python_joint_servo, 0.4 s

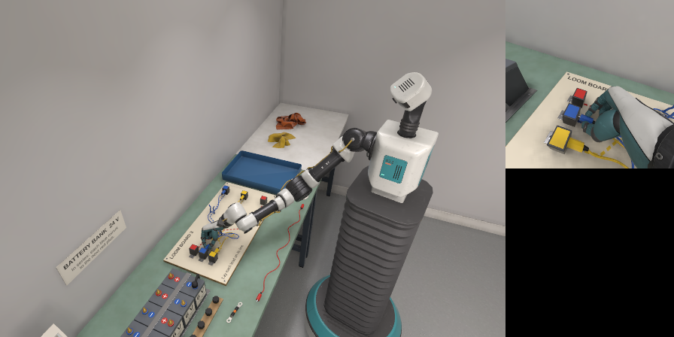R joints 29 31 50 -3 -48 83, 548 -604 48, 41 7 -91, 17 -99 0, 2, tips 15 35 124, 16 59 125, 7 45 63, -10 43 56, -22 42 51. Torso joints 446. Base. Camera 1230 152 1200, -66 -48 -58, -58 81 -1
arm.servo_j([0.505, 0.533, 0.865, -0.053, -0.838, 1.441])
arm.gripper.move(0.002)
arm.move_thumb(0.015, 0.035, 0.124)
arm.move_index(0.016, 0.059, 0.125)
arm.move_middle(0.007, 0.045, 0.063)
arm.move_ring(-0.010, 0.043, 0.056)
arm.move_little(-0.022, 0.042, 0.051)
torso.move(0.446)
base.move(0.000, 0.000, 0.000)

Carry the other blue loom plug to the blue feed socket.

arm.servo_j([0.503, 0.549, 0.866, 0.025, -0.797, 1.340])
arm.gripper.move(0.000)
arm.move_thumb(0.017, 0.050, 0.119)
arm.move_index(0.019, 0.044, 0.120)
arm.move_middle(0.007, 0.045, 0.062)
arm.move_little(-0.021, 0.042, 0.051)
